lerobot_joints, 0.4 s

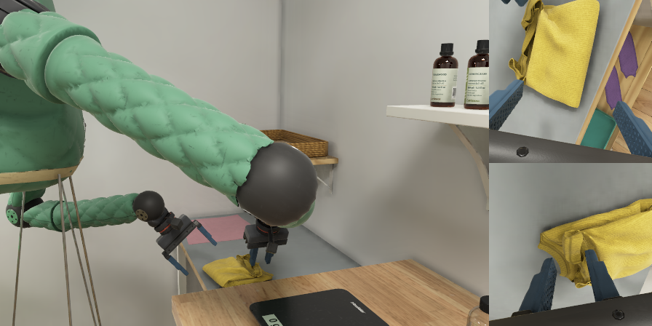R joints 59 42 -96 108 -111 50 -23, 621 -50 866, 0 42 -91, -100 0 0, 35. L joints -15 21 -37 128 -15 -67 -41, 467 49 856, 65 -14 -75, -76 -12 -63, 106. Torso joints 892. Base. Camera 208 -1131 1360, 32 93 -18, 95 -32 0
{"right_j1.pos": 59.2, "right_j2.pos": 41.8, "right_j3.pos": -95.5, "right_j4.pos": 107.6, "right_j5.pos": -110.9, "right_j6.pos": 49.8, "right_j7.pos": -23.3, "right_grip.pos": 32, "left_j1.pos": -15.2, "left_j2.pos": 21.1, "left_j3.pos": -37.4, "left_j4.pos": 127.9, "left_j5.pos": -14.8, "left_j6.pos": -67.0, "left_j7.pos": -41.1, "left_grip.pos": 96, "t1.pos": 892.1, "forward.pos": 0.0, "left.pos": 0.0, "turn_left.pos": 0.0}

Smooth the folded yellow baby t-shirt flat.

{"right_j1.pos": 59.2, "right_j2.pos": 41.8, "right_j3.pos": -95.5, "right_j4.pos": 107.6, "right_j5.pos": -110.9, "right_j6.pos": 49.8, "right_j7.pos": -23.3, "right_grip.pos": 32, "left_j1.pos": -15.9, "left_j2.pos": 20.9, "left_j3.pos": -37.3, "left_j4.pos": 125.8, "left_j5.pos": -16.0, "left_j6.pos": -64.1, "left_j7.pos": -40.5, "left_grip.pos": 99, "t1.pos": 892.0, "forward.pos": 0.0, "left.pos": -0.1, "turn_left.pos": 0.0}
